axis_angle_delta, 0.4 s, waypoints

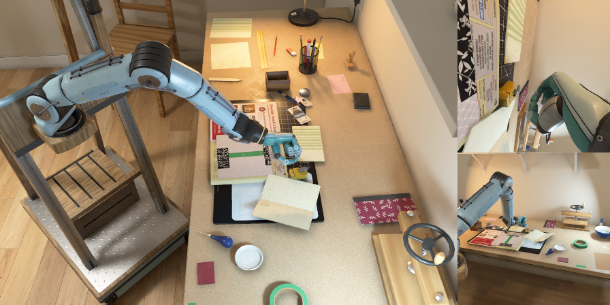R 842 416 82, 83 -15 -54, 23 97 9, 0, tips 18 39 106, 19 51 108, 7 44 67, -10 41 60, -21 40 54. Camera 1384 -360 1152, -51 45 -73, 70 71 -5

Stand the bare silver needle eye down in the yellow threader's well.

position: 0.2 0.0 -2.2; rotation: -0.36 0.92 -0.12 0.2; gripper: 0.0; thumb: 0.0 0.3 -0.1; index: 0.1 -0.4 -0.2; middle: 0.0 0.0 0.0; ring: 0.0 0.0 0.0; little: 0.0 0.0 0.0
